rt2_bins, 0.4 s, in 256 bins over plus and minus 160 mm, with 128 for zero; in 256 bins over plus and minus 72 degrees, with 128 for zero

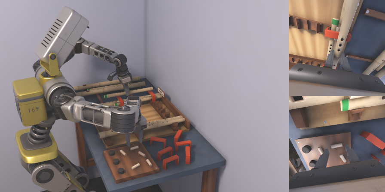R 338 -252 66, 0 0 -100, 100 -1 0, 52. L 491 163 109, 17 -1 -99, 10 99 0, 19. Base. Camera -226 -1457 988, 41 79 -45, 89 -46 0

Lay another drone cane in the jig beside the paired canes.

0 128 128 128 128 128 128 135 136 55 128 128 128 128 230 128 128 128
